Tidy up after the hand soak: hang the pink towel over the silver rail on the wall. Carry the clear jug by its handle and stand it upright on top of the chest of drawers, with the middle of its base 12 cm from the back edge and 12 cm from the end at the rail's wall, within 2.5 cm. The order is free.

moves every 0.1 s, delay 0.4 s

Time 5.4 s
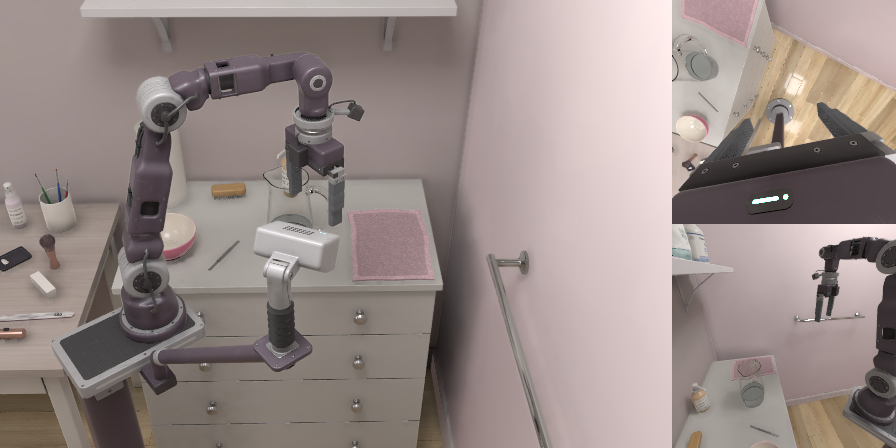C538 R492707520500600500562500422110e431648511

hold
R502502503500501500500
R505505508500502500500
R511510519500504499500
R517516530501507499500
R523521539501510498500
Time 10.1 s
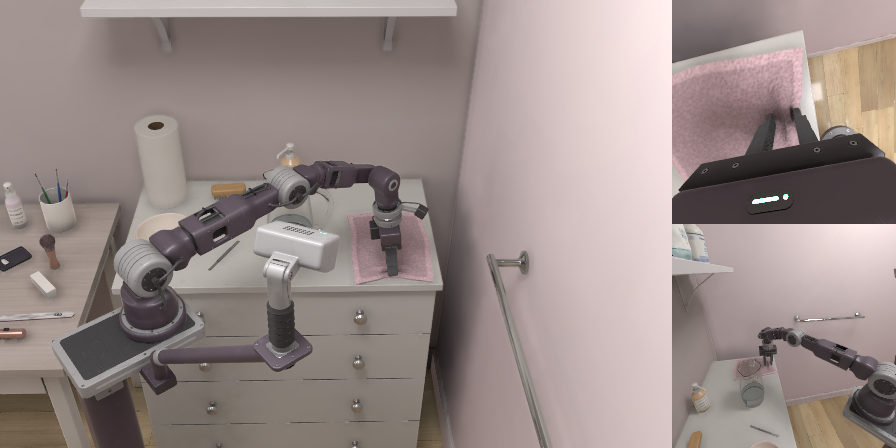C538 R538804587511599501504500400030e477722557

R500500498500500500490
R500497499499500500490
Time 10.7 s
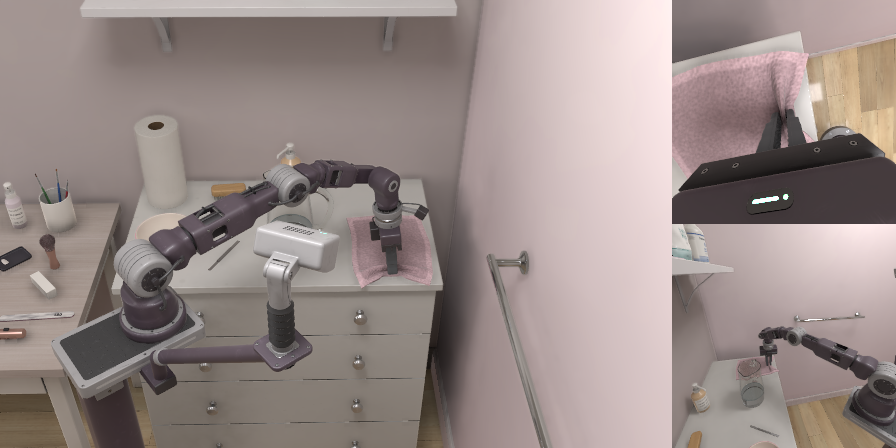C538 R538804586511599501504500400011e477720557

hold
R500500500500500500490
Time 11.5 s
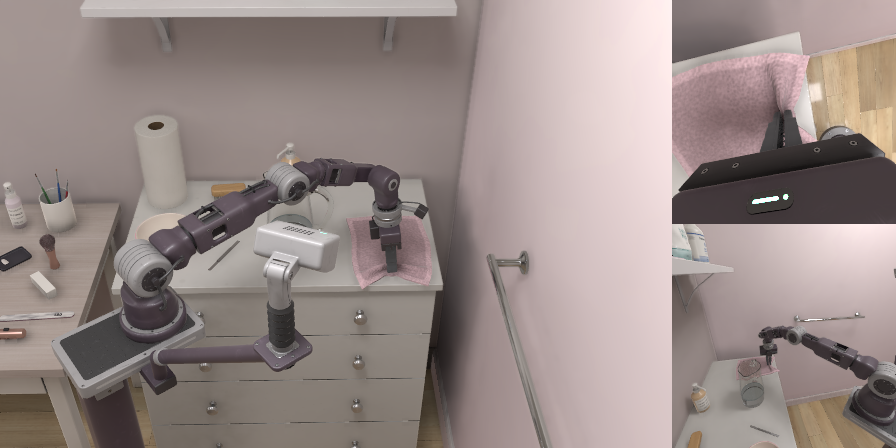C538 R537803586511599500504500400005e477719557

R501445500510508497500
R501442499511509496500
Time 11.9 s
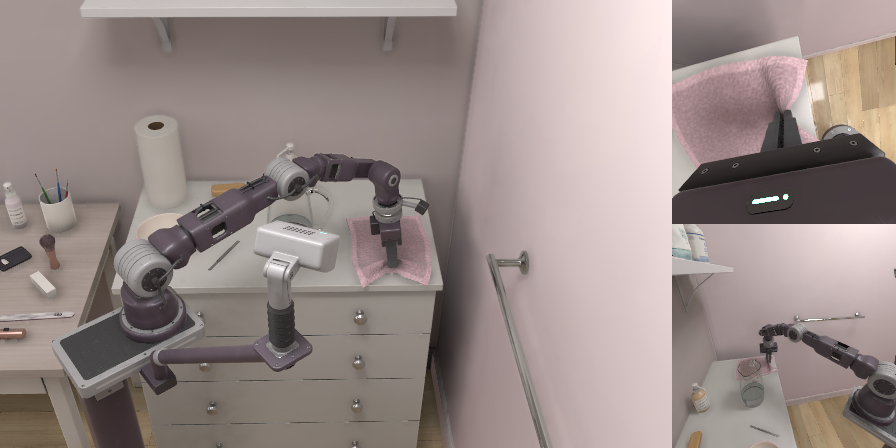C538 R538796586512599504500504400004e476709555

R505441486512511495500
R505442481512512494500
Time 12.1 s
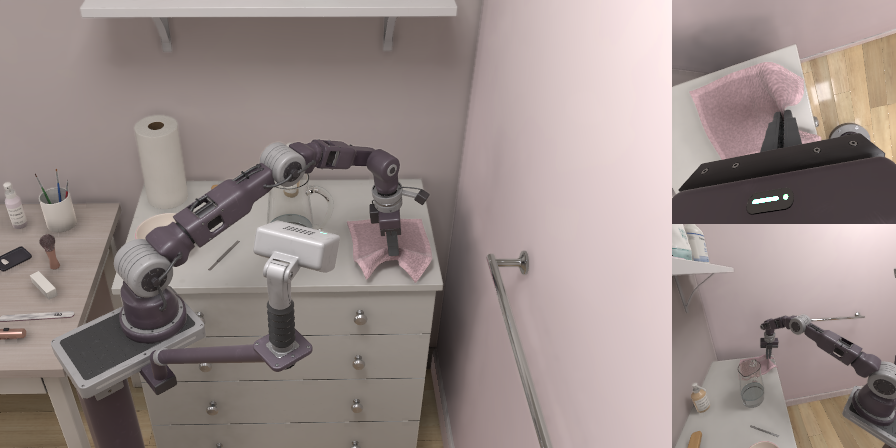C538 R538785586515598510495511401004e474698552

R507445475512513495500
R508447471512514494500
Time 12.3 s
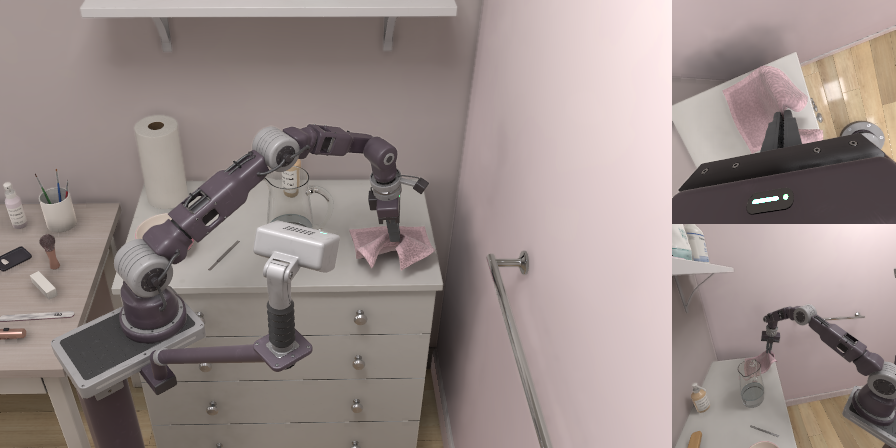C538 R539773585519597517488520403004e471688548

R510450465512515494500
R510453461511516494500
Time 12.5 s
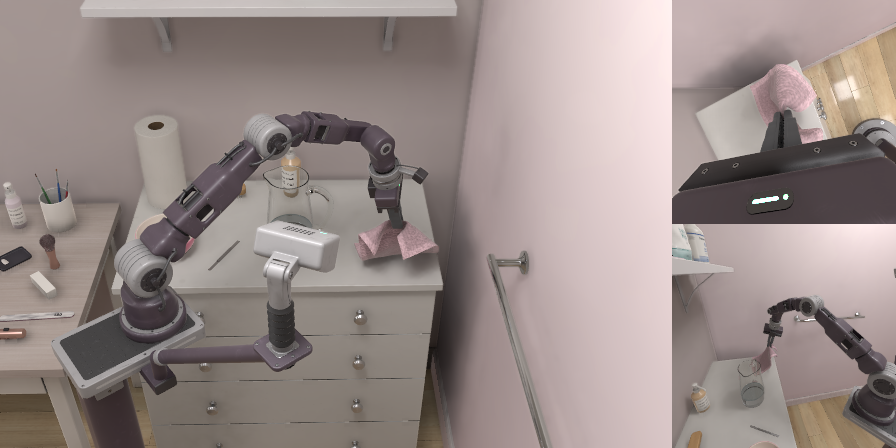C538 R539761582524594523482528406004e467678543

R511457457510517494500
R511460454510517494500
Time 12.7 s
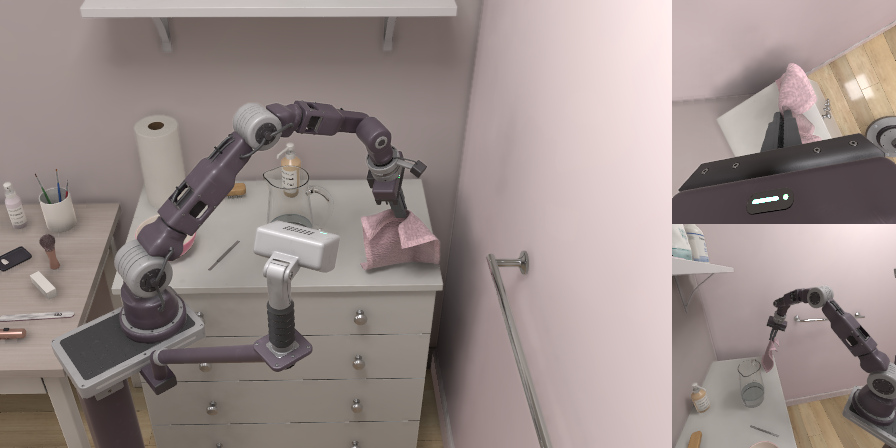C538 R540753579529592527477534409004e465675540

R511462453510517493500
R512462451510517492500
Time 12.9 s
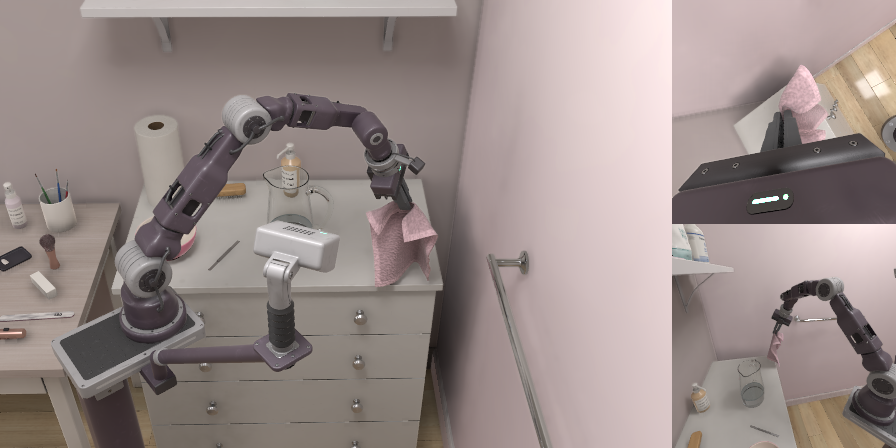C538 R543741570537587532468545416004e459665531

R512462451510517492500
R512462451510517492500
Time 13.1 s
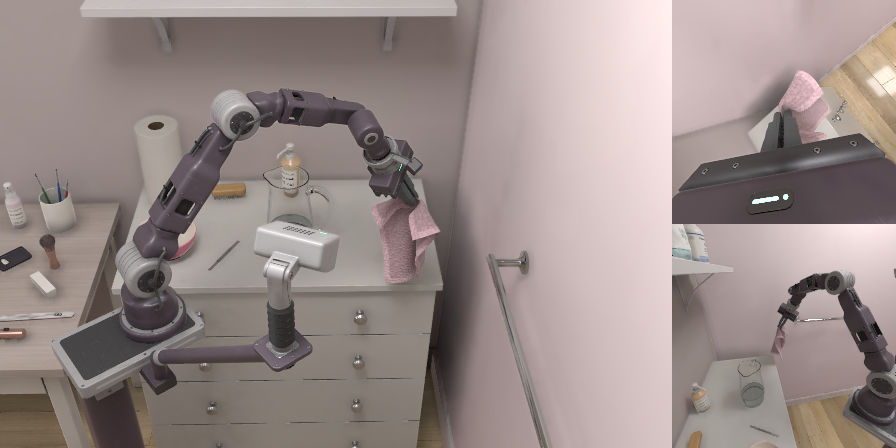C538 R544734564543584533463550422004e457663529

R511463452509517491500
R511463452509516490500
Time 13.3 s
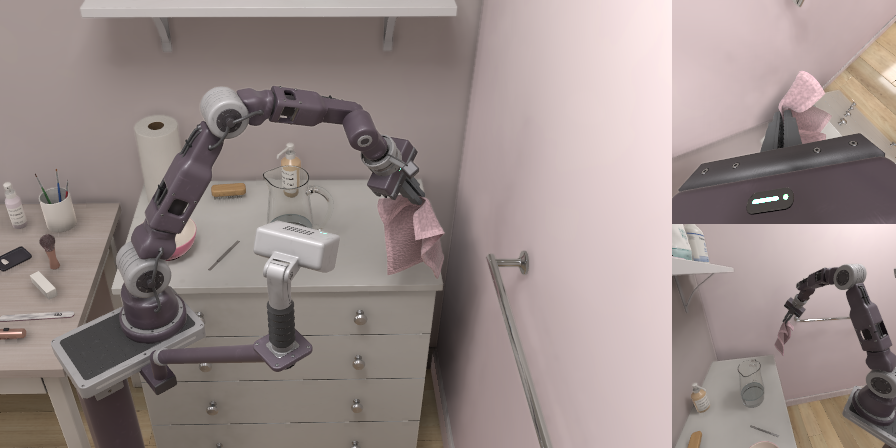C538 R547725552552578533456558432004e451657521

R511463452509516490500
R512462451509516489500
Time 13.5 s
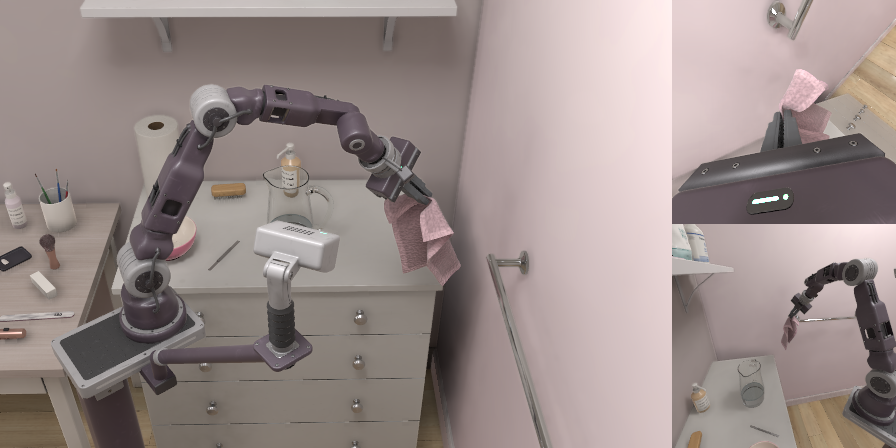C538 R549718543560573532452565442004e448654517

R512462451508516489500
R512462450508516488500
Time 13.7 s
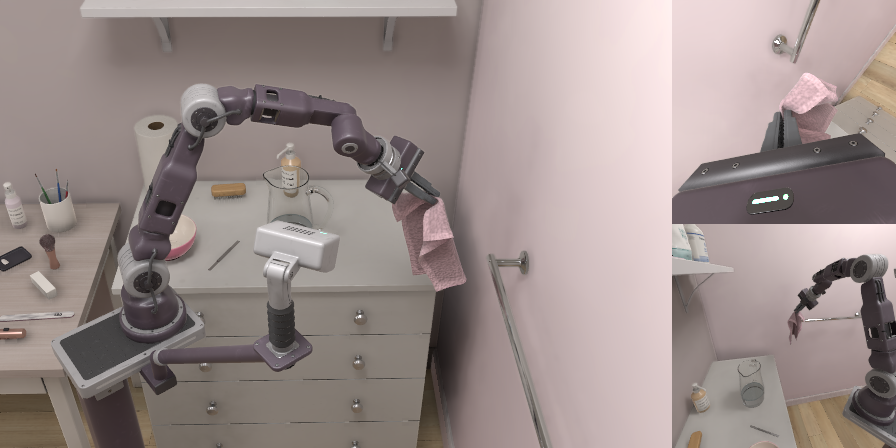C538 R551710533568567529450572451004e444653514

R514461450508516488500
R517462451508515487500
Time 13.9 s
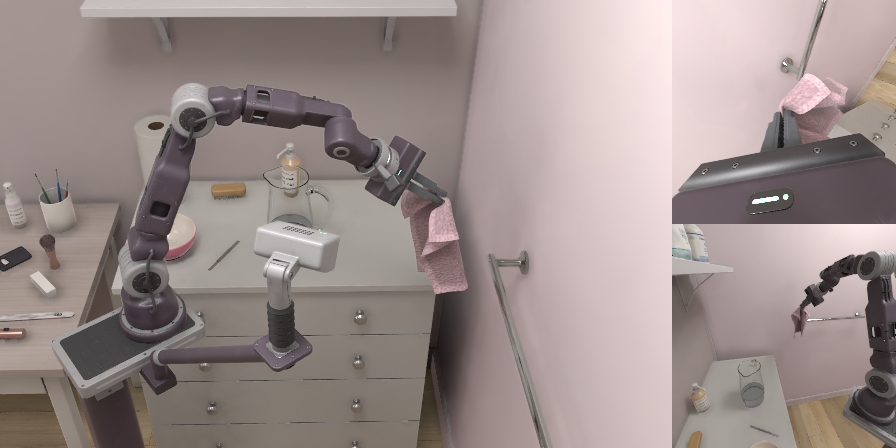C538 R553703524575561526450578461004e442651511

R526466455508514487500
R537471460508513486500
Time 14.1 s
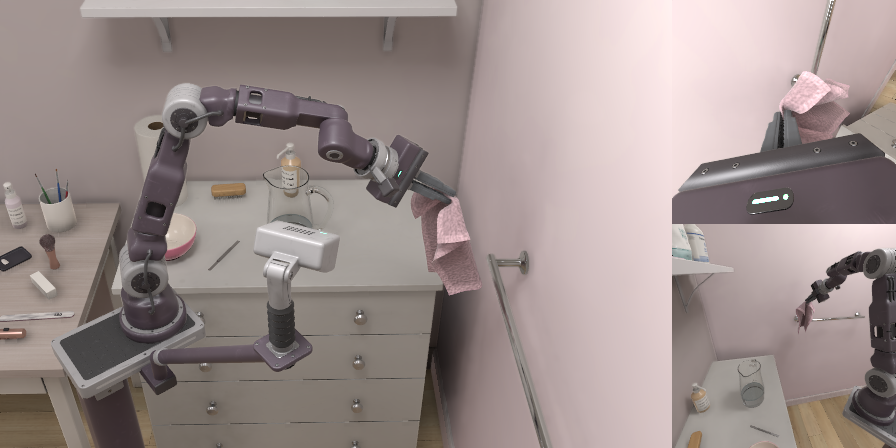C538 R555696514582554521453583471004e440650509

R548479471507510487500
R555486482506507488500
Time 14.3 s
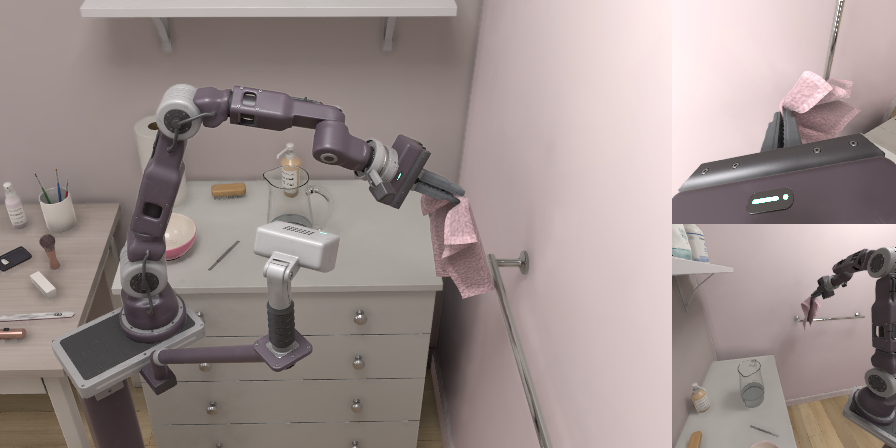C538 R557690507586548516456587478004e439650508

R556494493504504489500
R552499499503502490500
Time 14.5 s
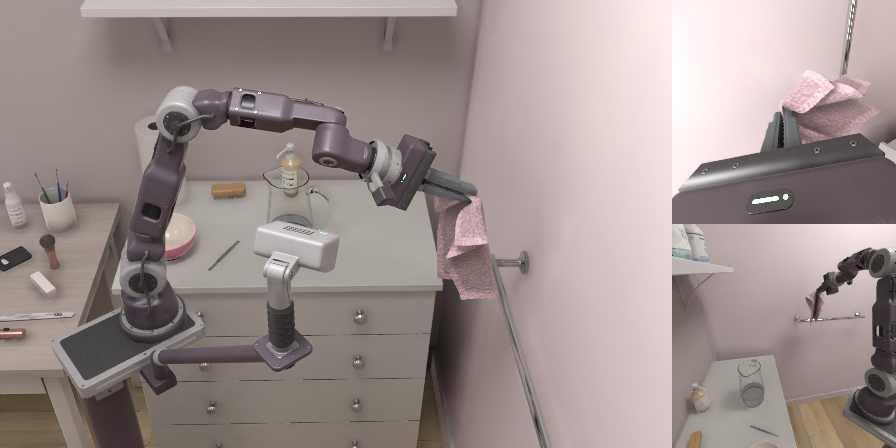C538 R563682496592538509463592488004e444652506

R540501501502501492500
R526501502502500495500
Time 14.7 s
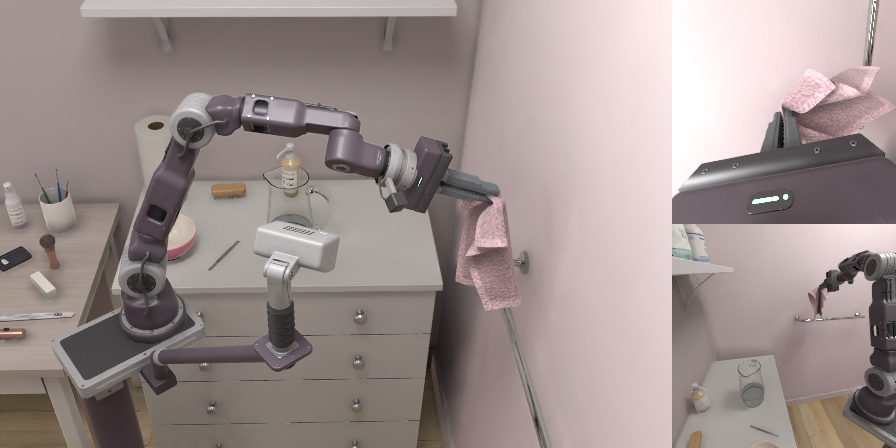C538 R573678490595530504470595495004e453656505

R513500503501500497500
hold
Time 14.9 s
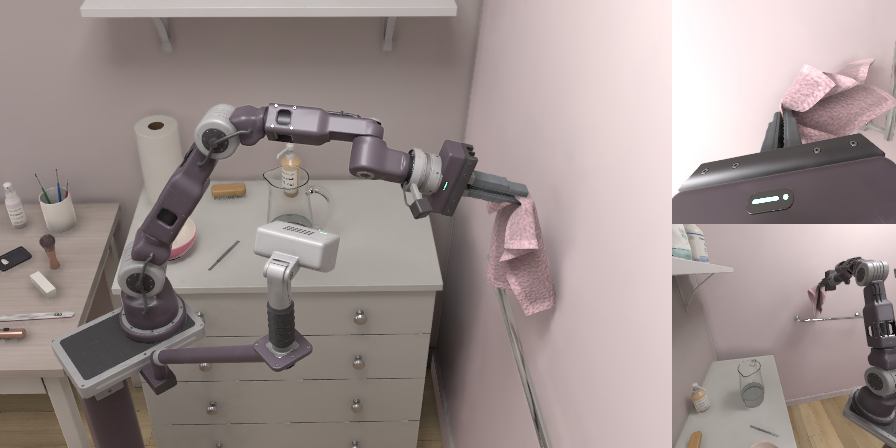C538 R584677489597524502476597498004e462662505

hold
hold
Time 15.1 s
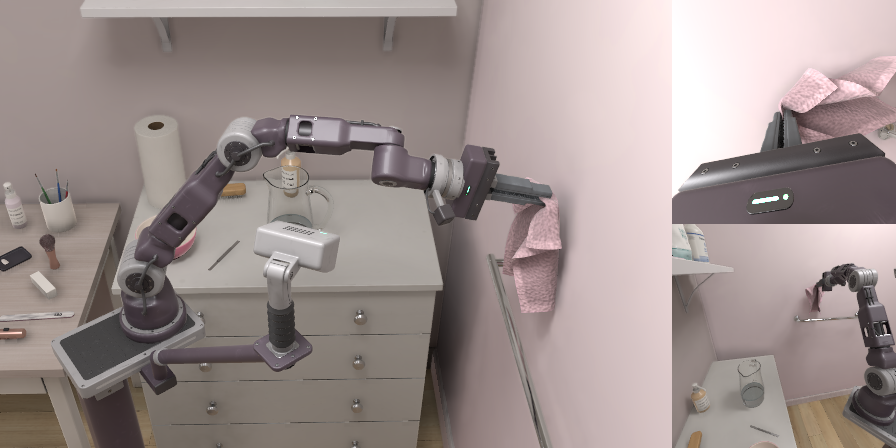C538 R591677489598519502481598499004e467665504

R501500500
hold
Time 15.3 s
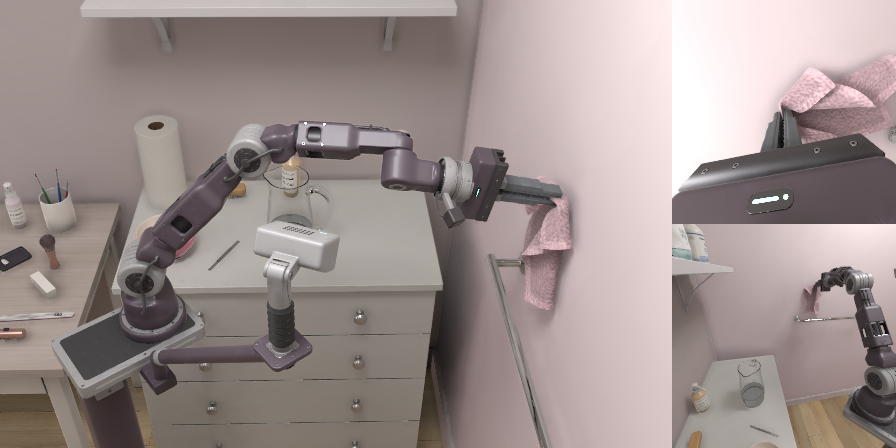C538 R593677489598518502482598500004e468666504

hold
hold
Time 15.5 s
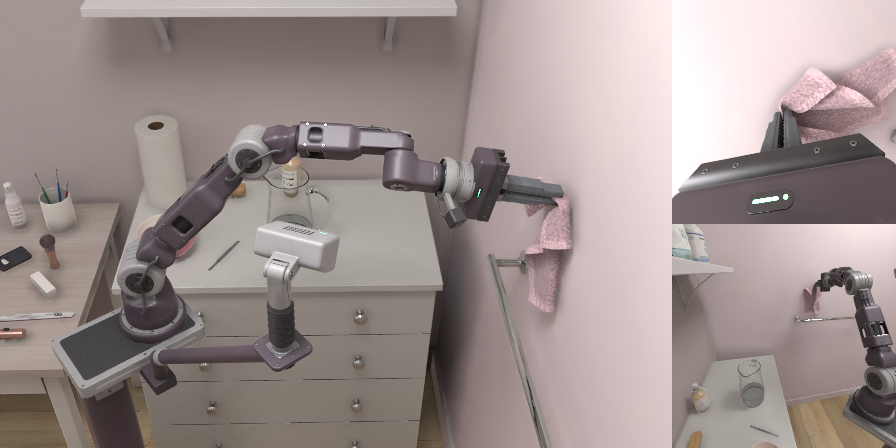C538 R593677489598518502482598499004e468666504

R500507500
R500515500
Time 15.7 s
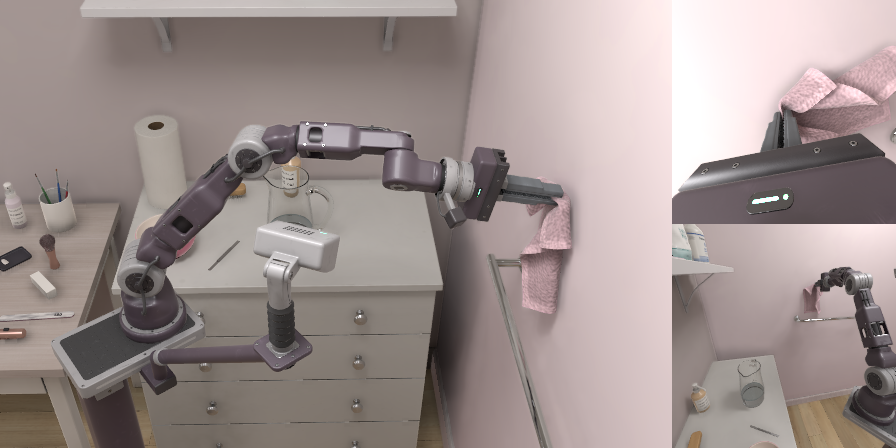C538 R593677489598518502482598499004e468666504

R500528500
R500539500
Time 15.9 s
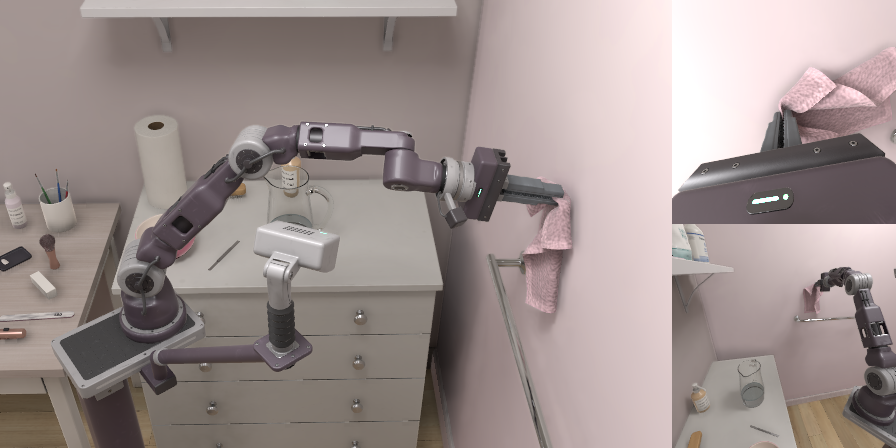C538 R593677489598518502482598499004e468666504

R500548500
R500551499
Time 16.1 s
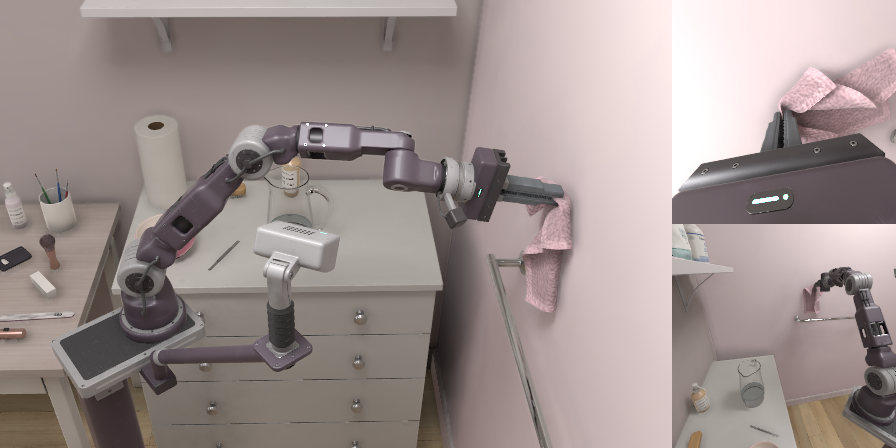C538 R593678489598518502482598499004e468666504

R499551500e508518453
R499547501e510519470
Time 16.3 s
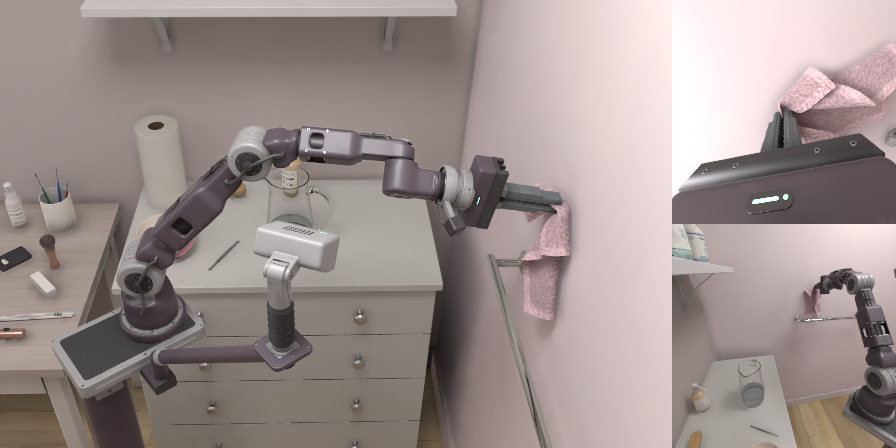C538 R593685489598517502483598499004e468666499

R500548504e513518485
R500549503e515519492
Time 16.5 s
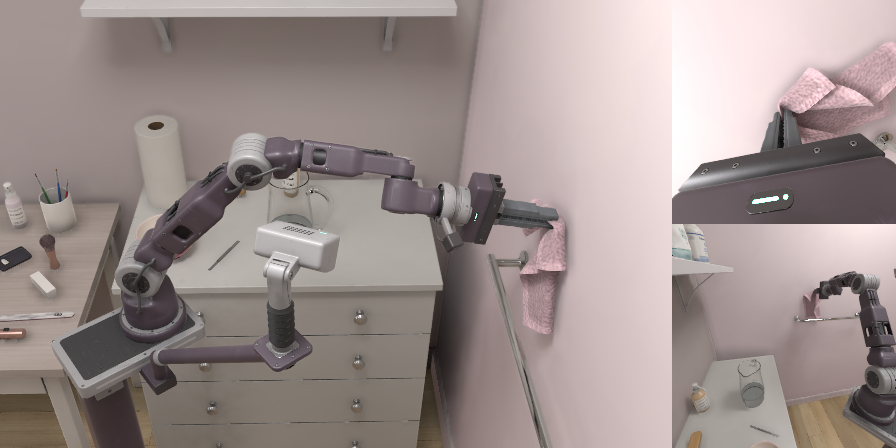C538 R593695489598517501483598499004e468669489

R498549502e515518497
R494547501e513515500
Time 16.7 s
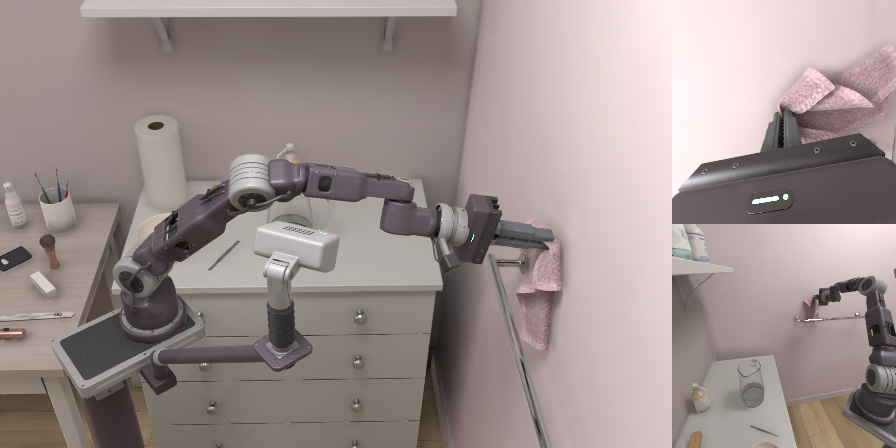C538 R593705488598518502482598499004e470672482

R482537500e504504502
R469526500e495492503
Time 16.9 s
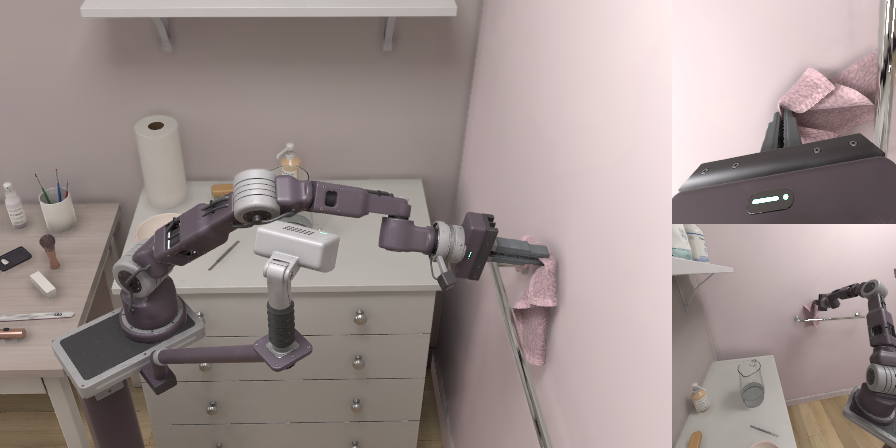C538 R593714489598518502482598499004e473676480

R459513499e487482506
R456506498e483478509
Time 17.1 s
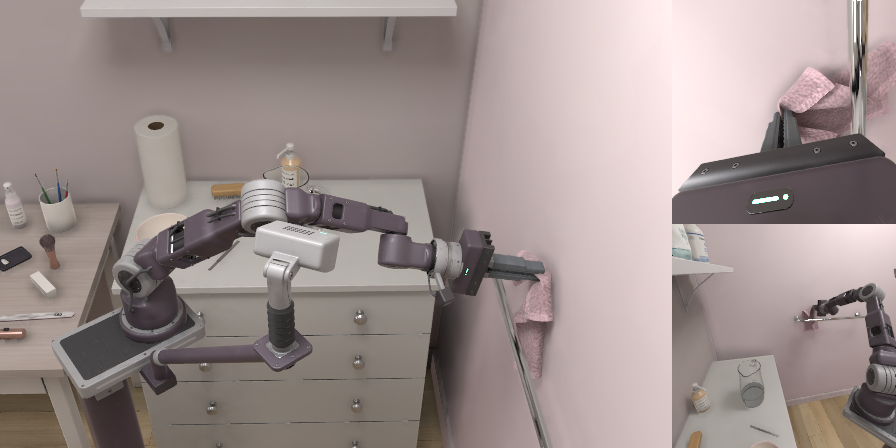C538 R593721489598517502483598499004e474677480

R456505498e485480512
R458511497e490486512
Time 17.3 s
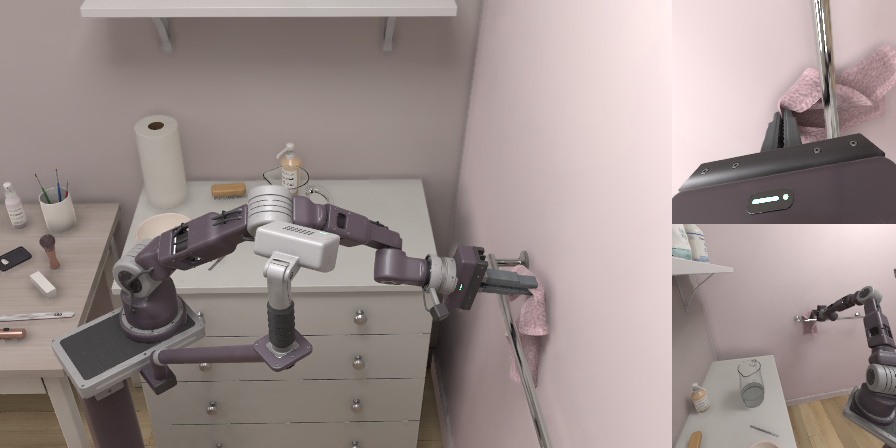C538 R588730489598517502483598499004e475678480

R462520498e499495512
R470527498e509505512
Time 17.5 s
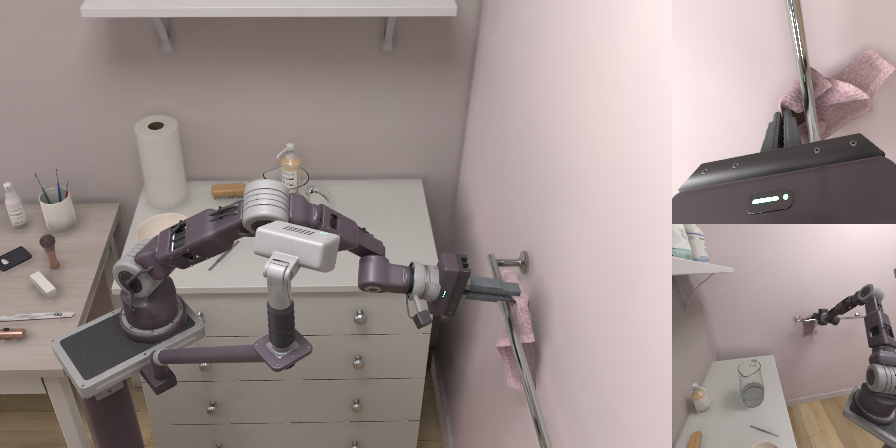C538 R580732489598517502483598499004e472674482

R484533499e520517514
R500535499e526525510
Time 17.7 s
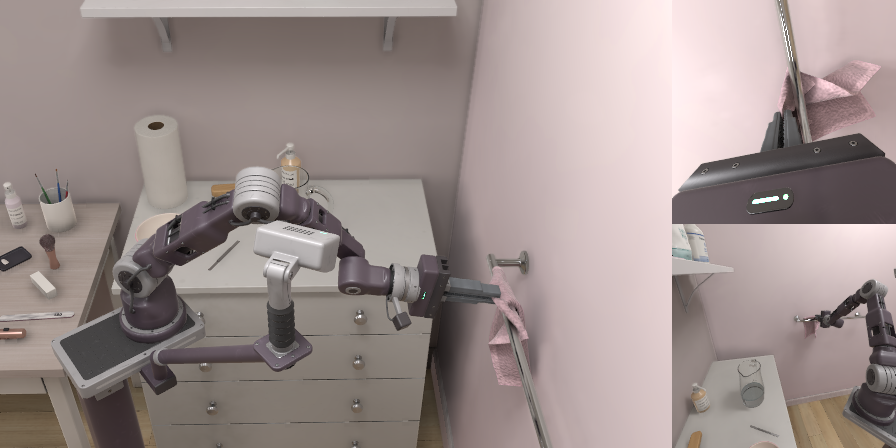C538 R574733489598517502483598499004e470672483

R513533500500500500500e525529505
R519529500
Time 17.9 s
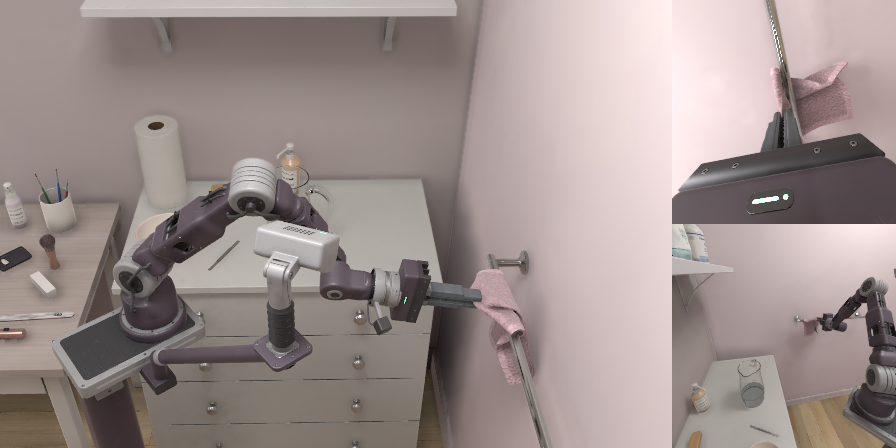C538 R566736489598517503483598500004e469670485

R518522500
R513516500
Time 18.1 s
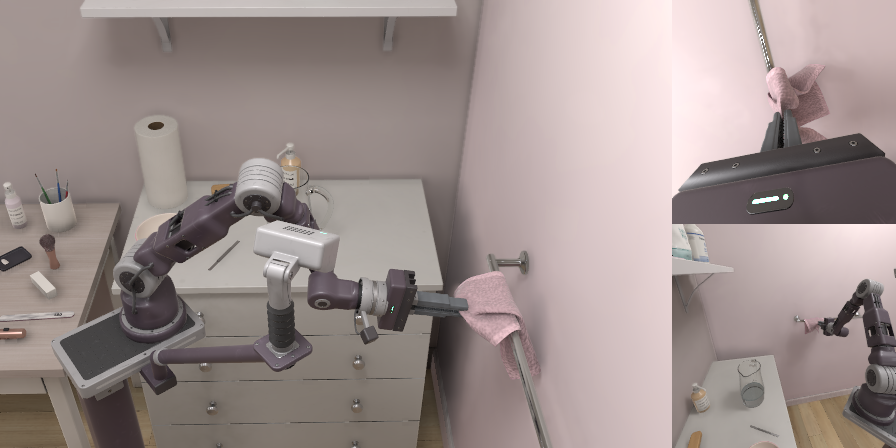C538 R562744489598517503483598500004e475676488

R507509500
hold
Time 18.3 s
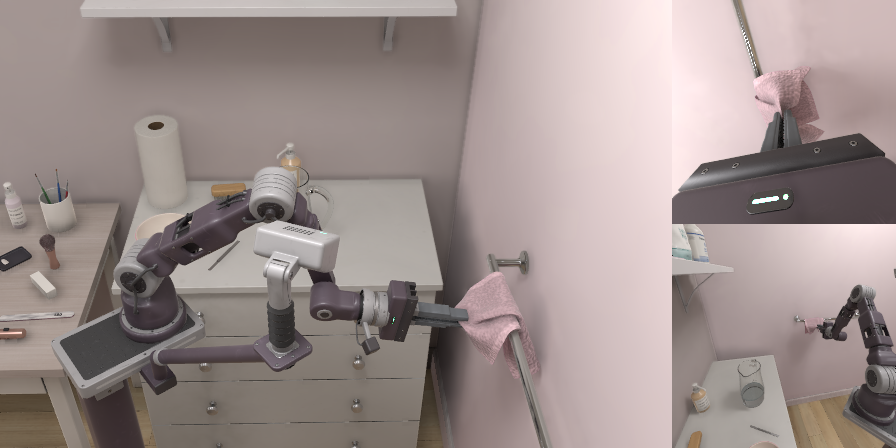C538 R564749489598517503483599500004e478679489

R501500500
hold
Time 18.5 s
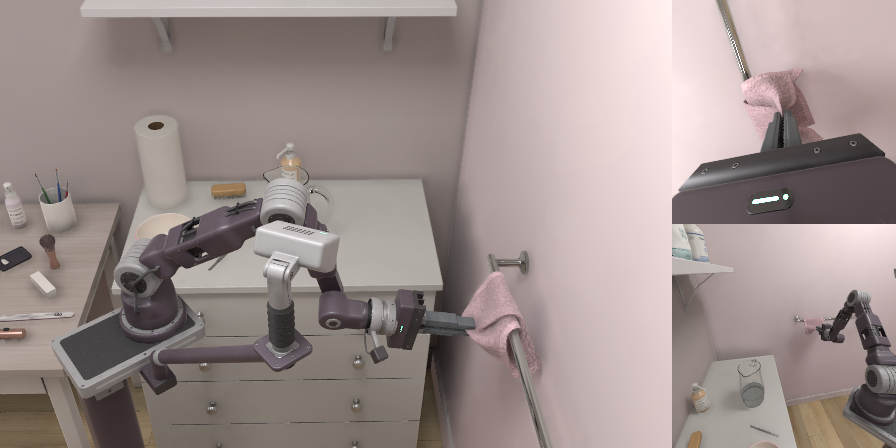C538 R568755489598517503483599500004e482685488

hold
hold
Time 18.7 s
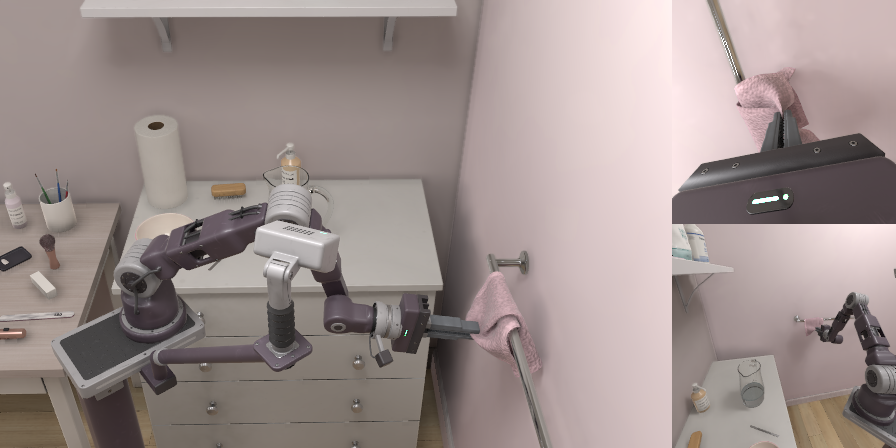C538 R569756489598517503483598500004e483686488

hold
R500500500500500500540
R500500500500500500540
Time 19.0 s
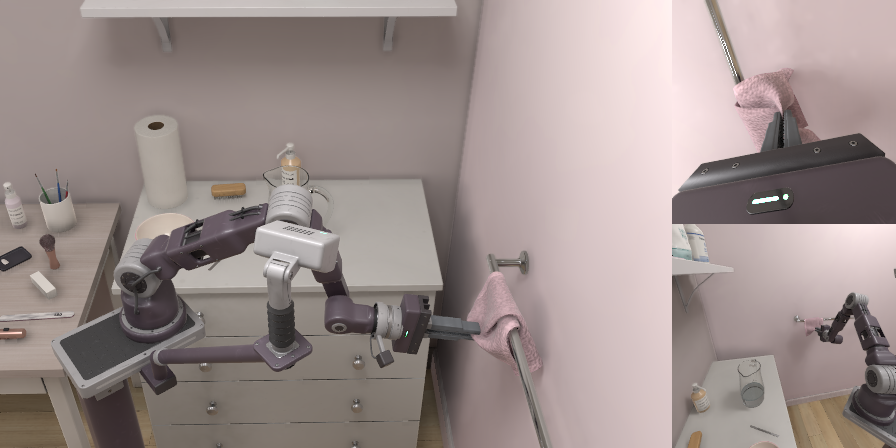C538 R570756489598518503482598500004e483686488

R500500500500500500540
R500500500500500500540
R500500500500500500521
hold
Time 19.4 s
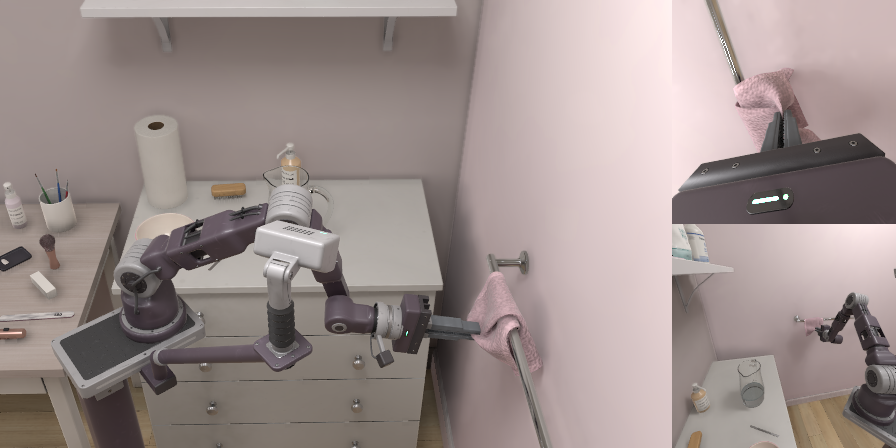C538 R570756489598518503482598499004e483686489

hold
hold
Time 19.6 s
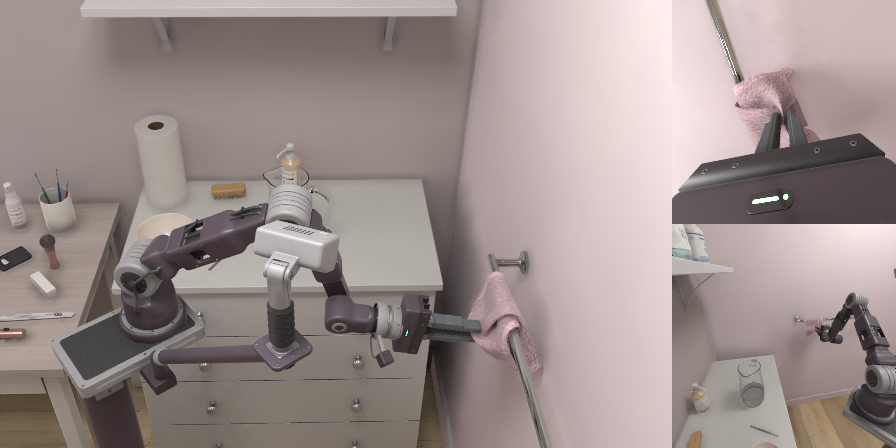C538 R570756489598518503482598499025e483686489

hold
hold
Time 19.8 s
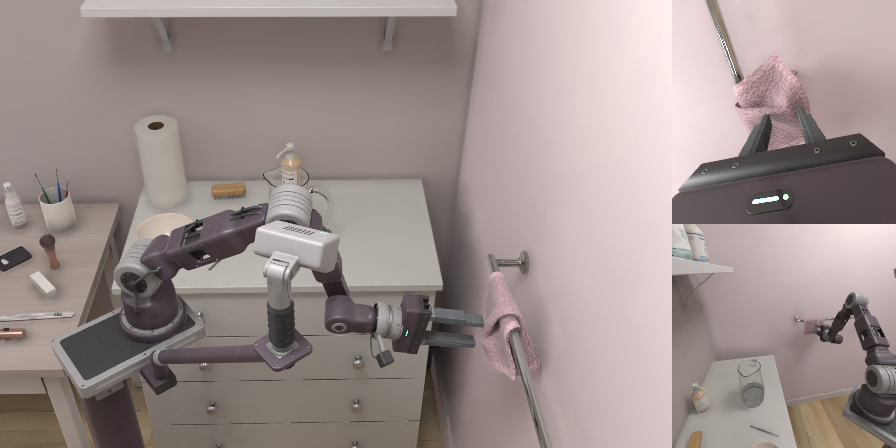C538 R570756489598518503482598499044e483686489

R494498503499498499500
R486497507497495497500
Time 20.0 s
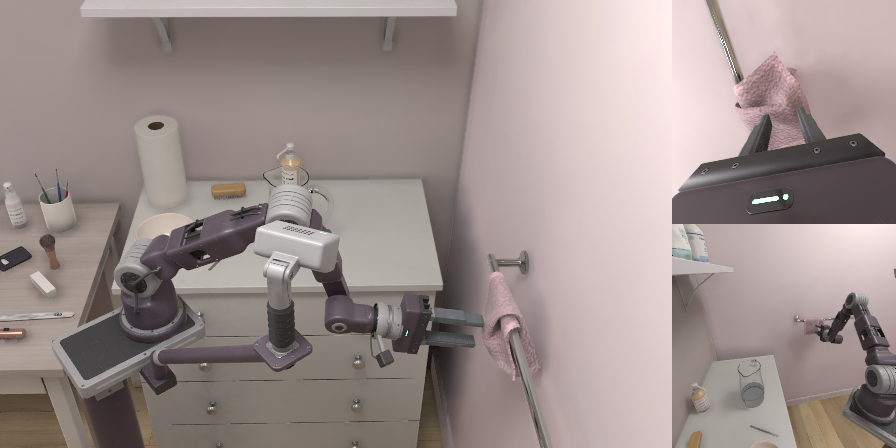C538 R570756489598518503482598499046e483686489

R476495513493491495500
R470493520491488493500
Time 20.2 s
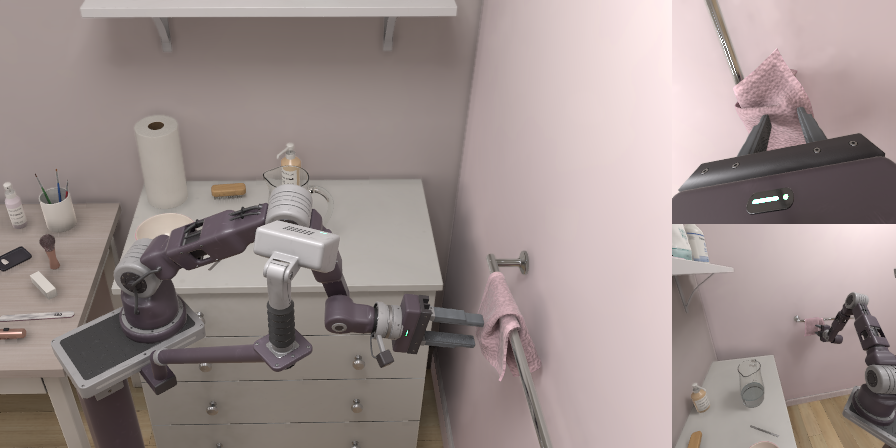C538 R570756489598518503482598499046e483686489

R471492529489485492500
R475493536489484491500
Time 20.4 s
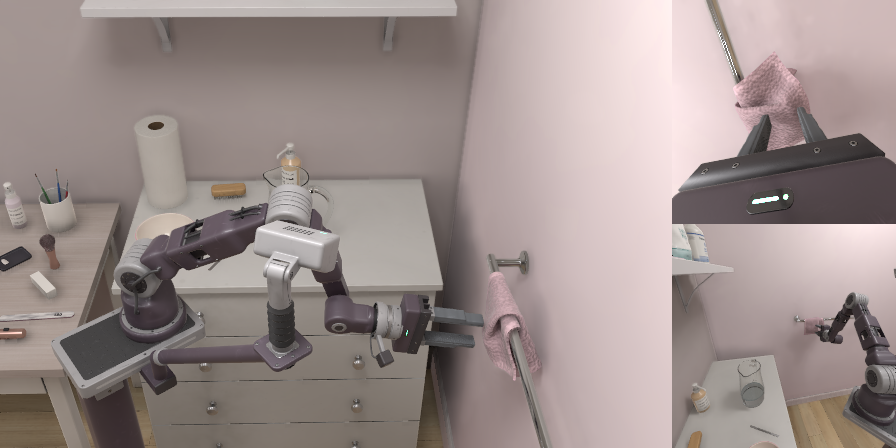C538 R568756489599517504483599498046e482685488

R480494542489484491500
R484495545489484491500
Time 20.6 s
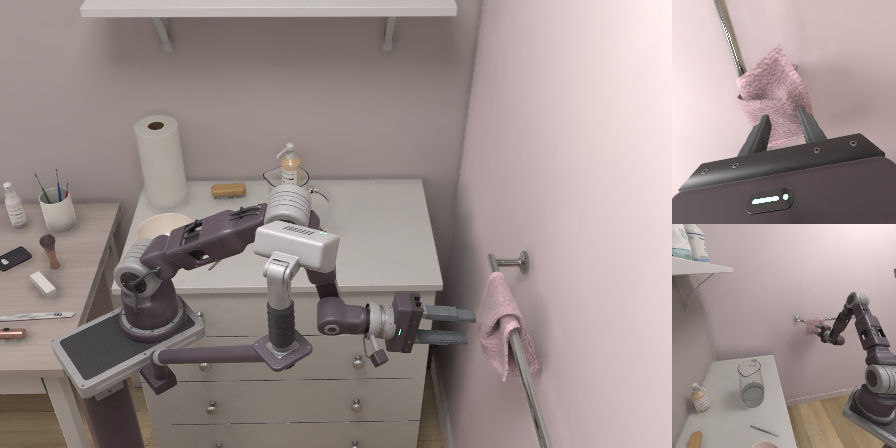C538 R563755492599514509487599492046e482685487

R485496546488484491500
R485496545488484491500
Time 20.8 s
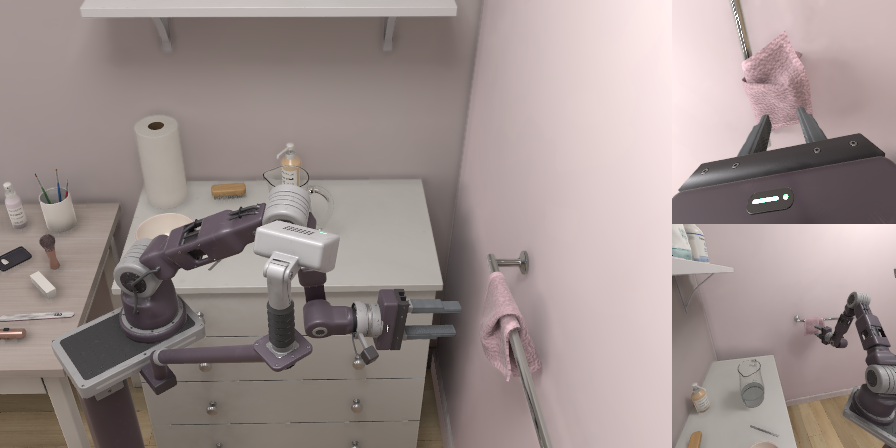C538 R558753498598510518493598484046e482685488

R483498544489484492500
R483499543489484492500
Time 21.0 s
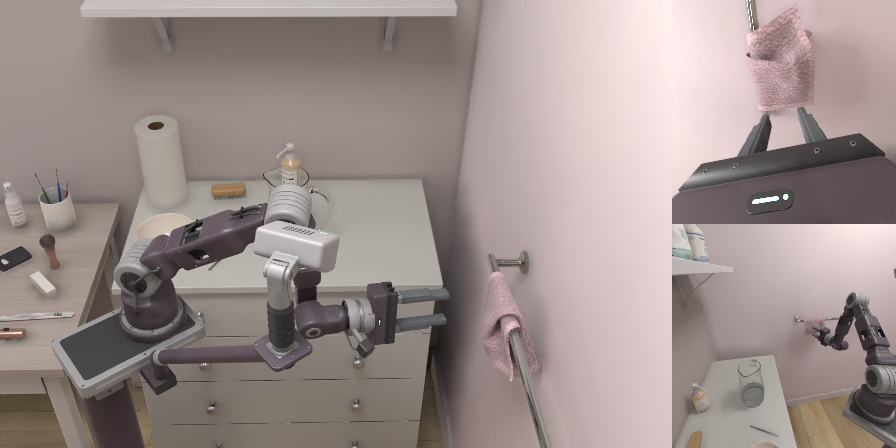C538 R555752504597506525499598478046e483686488

R481500542489484492500
R480501540489484492500
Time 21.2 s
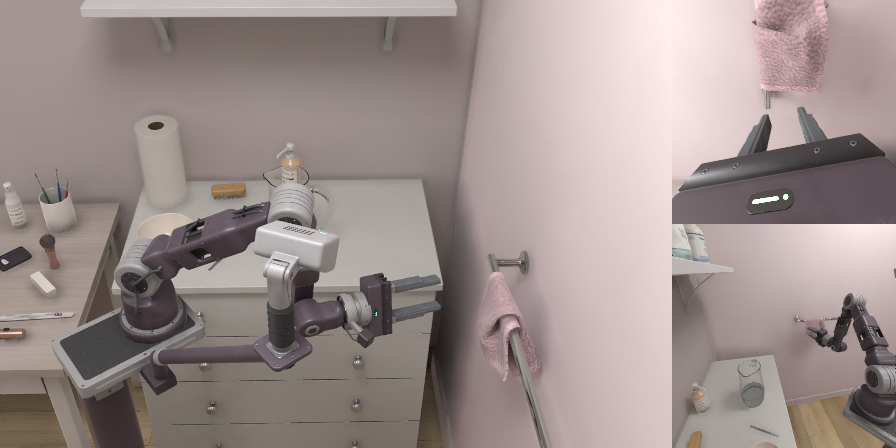C538 R551751515593503537510595469046e484687492

R479502539489484492500e502502516
R478503538489483491500e502502517
